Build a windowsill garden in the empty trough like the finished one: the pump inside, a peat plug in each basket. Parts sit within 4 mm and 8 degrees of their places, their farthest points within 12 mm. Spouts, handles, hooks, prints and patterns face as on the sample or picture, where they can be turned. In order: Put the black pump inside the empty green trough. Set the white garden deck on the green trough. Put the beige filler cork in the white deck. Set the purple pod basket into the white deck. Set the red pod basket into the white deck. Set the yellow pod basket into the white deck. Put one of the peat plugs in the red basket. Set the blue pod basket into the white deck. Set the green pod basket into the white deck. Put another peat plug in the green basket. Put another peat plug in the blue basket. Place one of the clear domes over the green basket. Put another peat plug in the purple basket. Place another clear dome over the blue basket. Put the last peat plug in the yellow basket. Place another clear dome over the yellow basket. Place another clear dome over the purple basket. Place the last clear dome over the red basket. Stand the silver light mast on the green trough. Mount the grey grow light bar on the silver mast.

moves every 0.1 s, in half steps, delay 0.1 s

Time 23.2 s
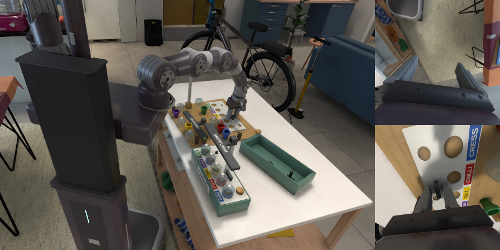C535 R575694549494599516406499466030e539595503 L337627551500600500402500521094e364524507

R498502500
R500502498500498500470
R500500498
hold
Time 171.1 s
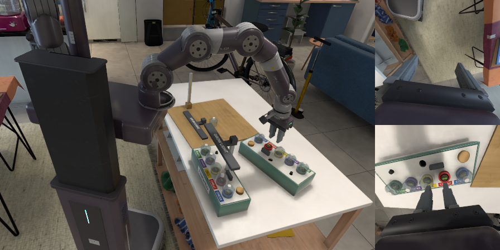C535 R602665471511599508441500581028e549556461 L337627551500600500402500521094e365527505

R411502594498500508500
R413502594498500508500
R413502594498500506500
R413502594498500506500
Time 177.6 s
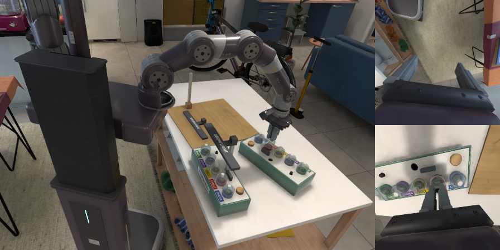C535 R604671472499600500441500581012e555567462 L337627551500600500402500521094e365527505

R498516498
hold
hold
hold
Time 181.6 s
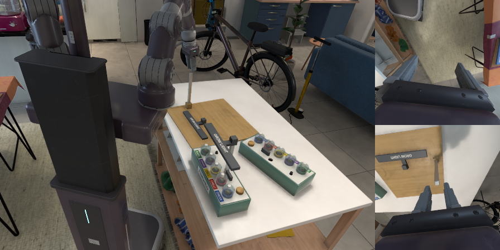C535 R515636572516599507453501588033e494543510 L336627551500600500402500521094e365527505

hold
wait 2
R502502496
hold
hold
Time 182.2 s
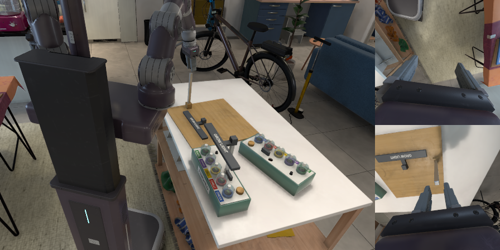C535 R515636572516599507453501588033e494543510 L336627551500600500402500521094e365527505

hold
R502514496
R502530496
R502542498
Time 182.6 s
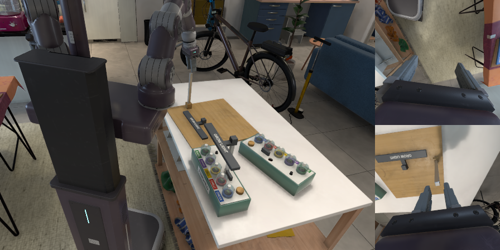C535 R516639571516599507453501588033e495545511 L336627551500600500402500521094e365527505

R502546498
R500538496
R500522498
R500510498
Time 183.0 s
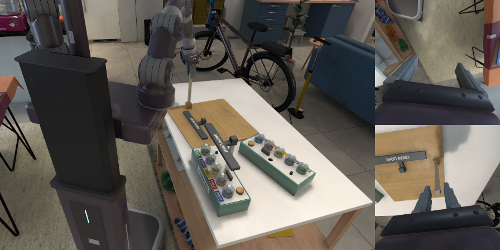C535 R516647572516599507453501588033e495549513 L336627551500600500402500521094e365527505

hold
hold
hold
R502500498502500500467
hold
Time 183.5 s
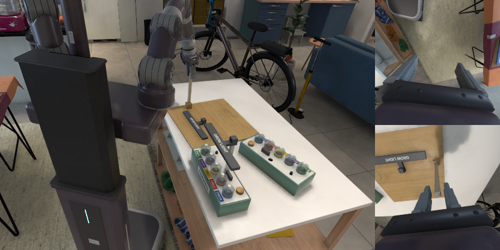C535 R516647572516599507453501588030e495549513 L336627551500600500402500521094e365527505

hold
hold
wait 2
R500496498
R500484496
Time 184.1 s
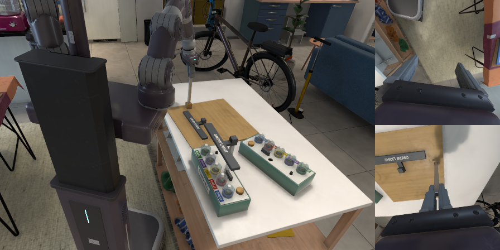C535 R516646572516598508453500588012e495549513 L336627551500600500402500521094e365527505

R500472496
R500464498
R502454498
R502448498
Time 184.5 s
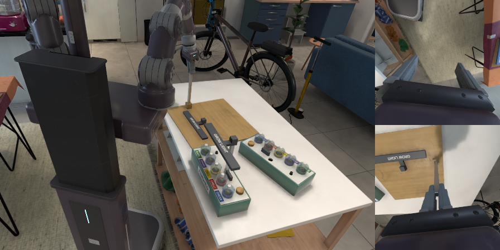C535 R516637572516598508453500588012e494544510 L336627551500600500402500521094e365527505

R507440488
R517432475
R534434452
R554448425498498500500
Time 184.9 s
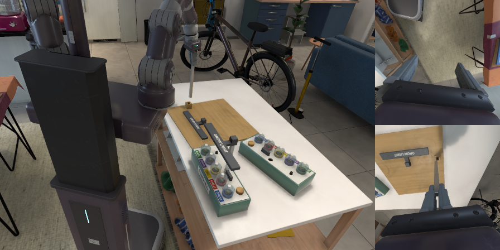C535 R519625567516598508453500588012e495535503 L336627551500600500402500521094e365527505

R569466405
R577480398498498500500
R577490396498496500500
R577496396
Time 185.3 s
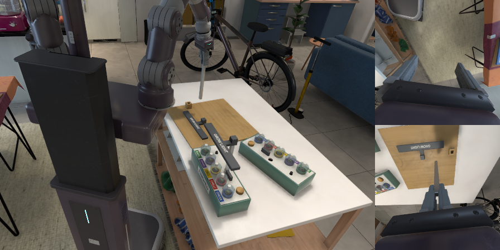C535 R536619544515599509450500587012e500526489 L337627551500600500402500521094e365527505

R575500394498496500500
R575502394
R577504394498496498500
R577504396
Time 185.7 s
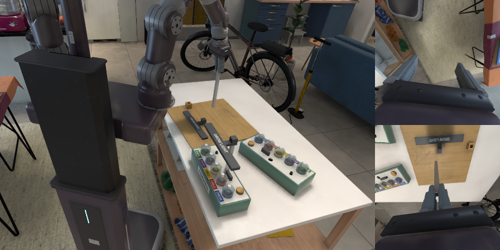C535 R550619525514599509448500585012e506522477 L337627551500600500402500521094e365527505

R575502396498496498500
R575502396
R577502394500496500500
R577502394498496500500
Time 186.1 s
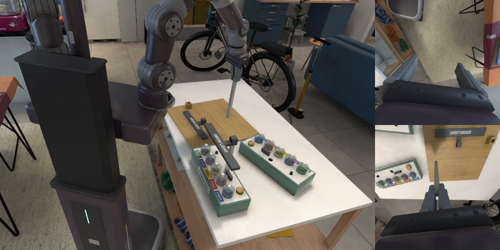C535 R566619504514599510446499584012e512521468 L337627551500600500402500521094e365528505

R575502394498496498500
R575504396
R575504396498498498500
R575504394498496500500
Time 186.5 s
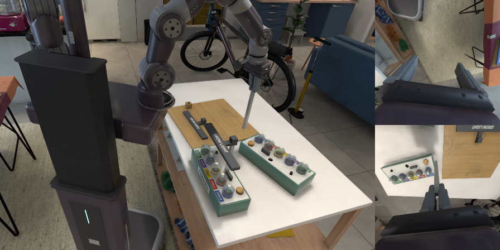C535 R584619479513599510443499582012e520523460 L337627551500600500402500521094e365528505

R577506394
R577508394498498498500
R571512401498498498500
R558518417
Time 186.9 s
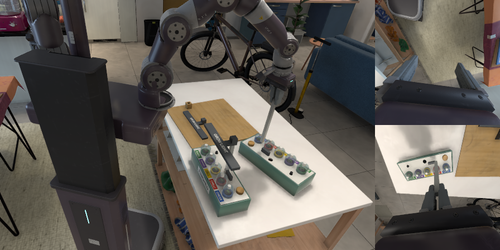C535 R597620461513599511442499581012e530529451 L337627551500600500402500521094e365528505

R541524440
R520532469
R505528490
hold
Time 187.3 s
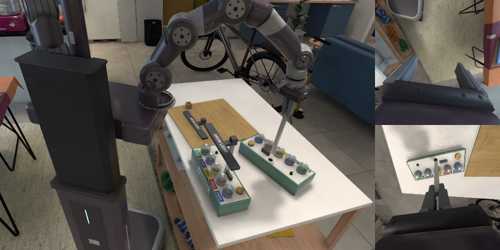C535 R603625453513599510441499581012e536534448 L337627550500600500402500521094e365528505

R498504500
hold
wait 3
R496502500
hold
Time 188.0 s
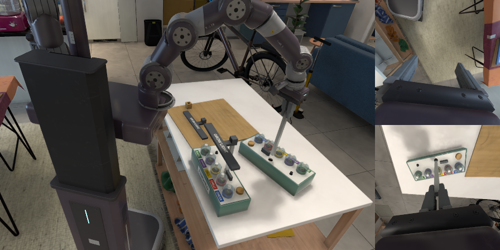C535 R603626453513599510442499581012e536534448 L337627551500600500402500521094e365527505

hold
hold
R498500500500492498500
R498502500500488498500
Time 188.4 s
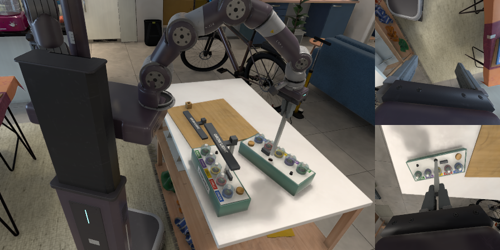C535 R603626453513599511439500579012e536534448 L337627551500600500402500521094e365527505

R498512500500492498500
R498522500
R498532498
R498538498
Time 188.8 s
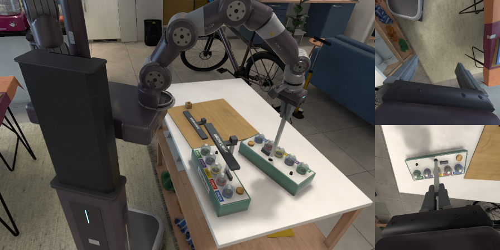C535 R602630453514598511437500578012e537535447 L337627551500600500402500521094e365527505

R498532498
R498518500
R498508500
hold
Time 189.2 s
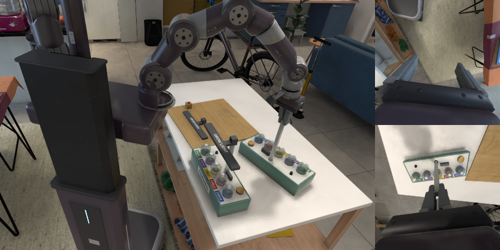C535 R602634453514598511437500578012e539537447 L337627551500600500402500521094e365527505

hold
R498508498
R500518498
R500522500
R498522500
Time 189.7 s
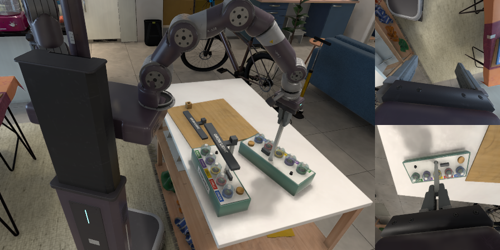C535 R602637453514598511437500578012e540539447 L337627551500600500402500521094e365528505

R498520500
R498518498
R498516498
R498516498
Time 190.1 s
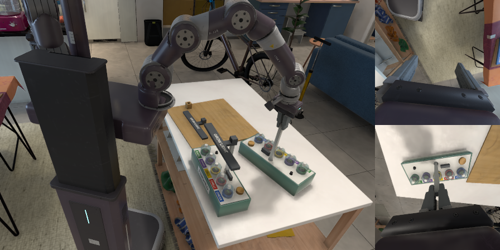C535 R602640453514598511437500578012e541541447 L337627551500600500402500521094e365527505

R500514500
hold
hold
hold
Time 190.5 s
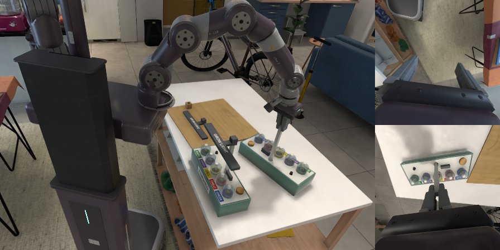C535 R602641453514598511437500578012e541541447 L337627551500600500402500521094e365528505

R502518500
R504530502
R504536502
R502538502
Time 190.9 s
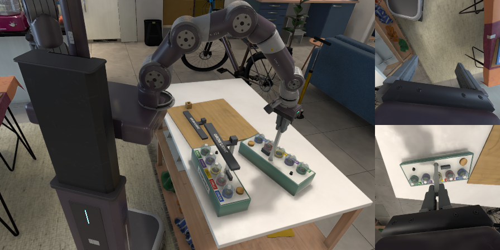C535 R603644453513599511437500578012e543544448 L336627551500600500402500521094e365528505

R502532502
R502524502
hold
hold
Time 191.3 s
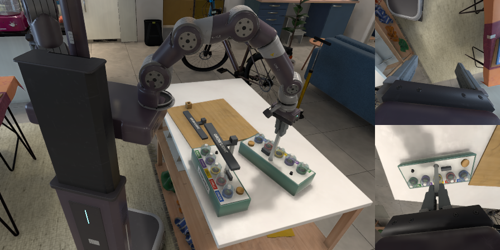C535 R603648453513599511437500578012e544545448 L336627551500600500402500521094e365527505

R502514500
R502510500
R502506502
R500504502
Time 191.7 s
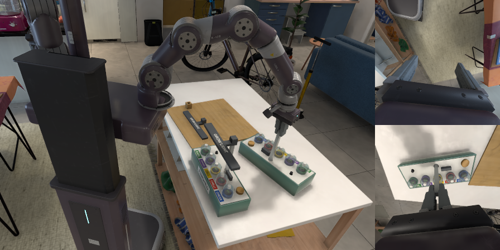C535 R603648453513599511437500578012e544545448 L336627551500600500402500521094e365528505

hold
hold
R498504498
R496504496
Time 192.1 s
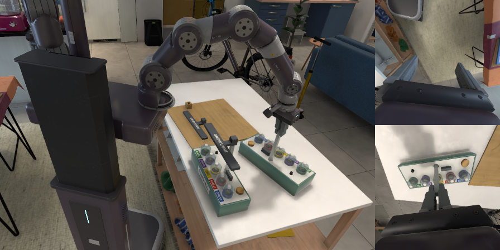C535 R603648453513599511437500578012e544545448 L337627551500600500402500521094e365527505

R496504496
hold
hold
R500502500500500500500
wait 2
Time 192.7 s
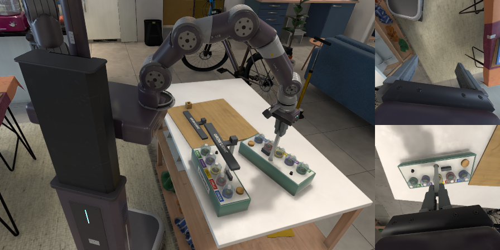C535 R602648453514598511437500578012e544545447 L337627551500600500402500521094e365528505

hold
R498502498500500500529
hold
hold
hold
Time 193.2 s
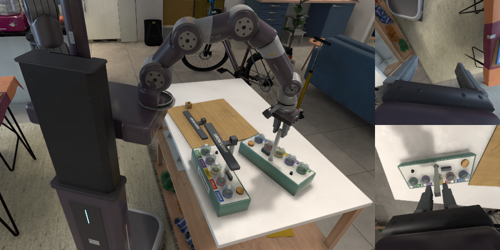C535 R602648453514598511437500578041e544545447 L337627551500600500402500521094e365527505

R500494500
R498482498
R498464498
R496442500
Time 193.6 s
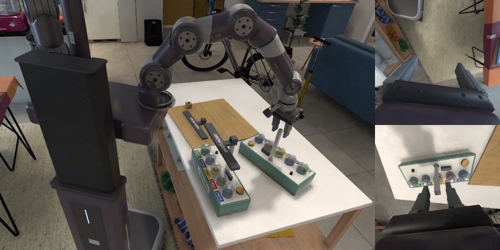C535 R602645453514598511437500578041e542542447 L337627551500600500402500521094e365527505

R488436509498500502500
R470448533498500504500
R451468556498502506500
R434486579496506506500
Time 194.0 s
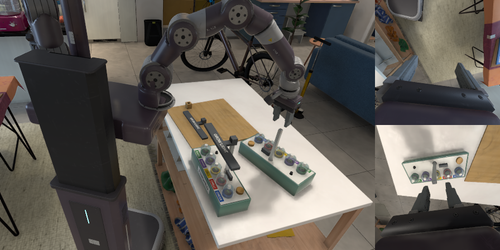C535 R599633457513599510437500578041e535534451 L337627550500600500402500521094e365527505

R421494592496506508500
R417500596495506510500
R415502596493506512500
R417504594493508512500
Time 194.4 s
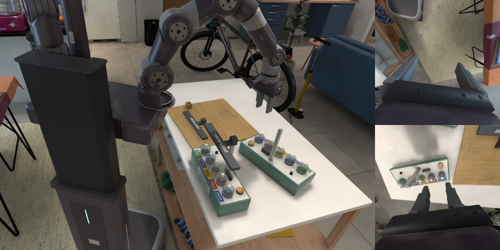C535 R580631479507600504442501581041e527529462 L337627551500600500402500521094e365527505

R415504596495508512500
R415504596495508512500
R415502596495508512500
R415502596495508514500
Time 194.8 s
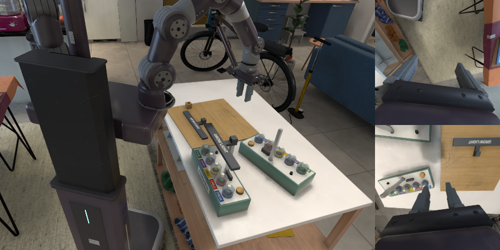C535 R565631497501600499446501584041e520528473 L337627551500600500402500521094e365527505

R415504594495508514500
R415506594495508514500
R419516590495508514500
R428540582495508514500
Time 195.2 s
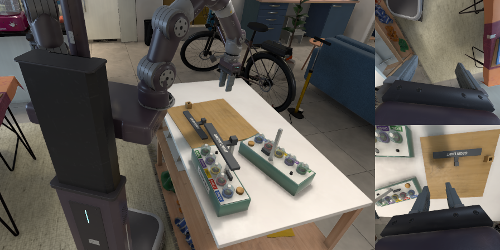C535 R548632517492600494451501587041e515530485 L337627551500600500402500521094e365527505

R440570569497508512500
R455598552497508512500
R468614532497508512500
R479624519497508510500
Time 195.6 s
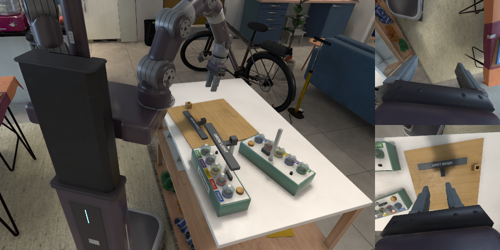C535 R536647530484598491456501590041e518544498 L336627551500600500402500521094e365527505

R487626511500506508500
R494620506500504506500
R496604500
R498576498502502502500
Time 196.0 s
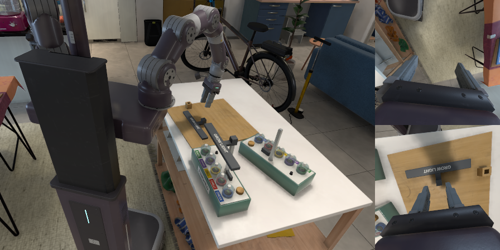C535 R534672533478597489460501592041e523563506 L337627551500600500402500521094e365527505

R498548498
R500522498
hold
hold
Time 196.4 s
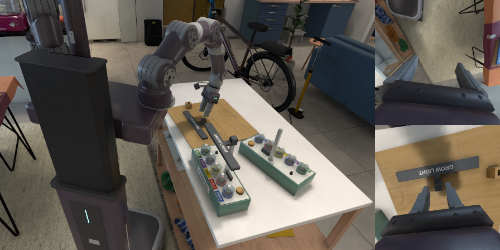C535 R533680532477597490460500592041e524568507 L337627551500600500402500521094e365527505

R500516498
R500532498
R500552498
R500564500
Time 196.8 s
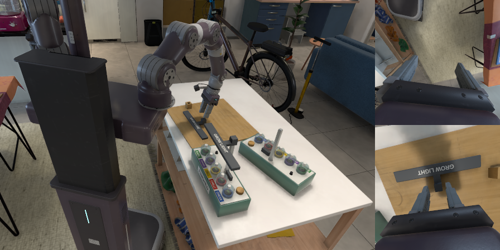C535 R533686532477597490460500592041e525573508 L337627551500600500402500521094e365527505

R500552500
R500528498
R500510498
hold
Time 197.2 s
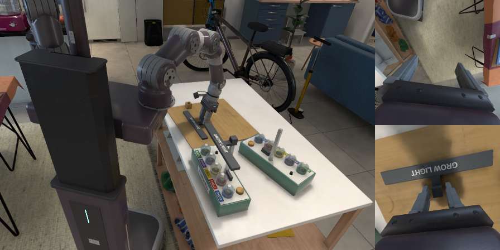C535 R533694533477597490460500592041e526579509 L337627551500600500402500521094e365527505

hold
hold
R500502498500500500460
hold
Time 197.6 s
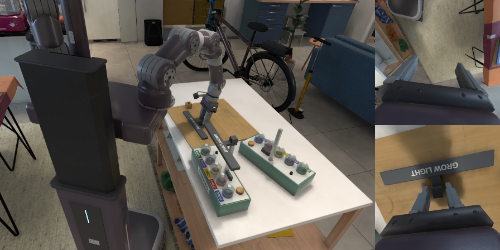C535 R533694533477597490460500592040e525579509 L337627551500600500402500521094e365527505

hold
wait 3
R500498498
R500484500
R500464500500504500500
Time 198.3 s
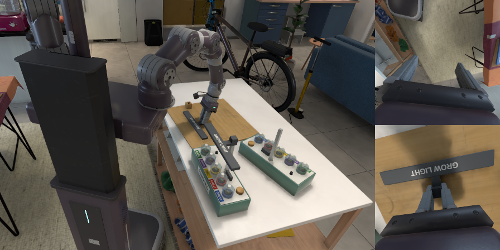C535 R533693532477597490460500592022e525578509 L337627551500600500402500521094e365527505

R500430498500518500500
R500400496500536500500
R504382494500550500500
R508374490498558502500
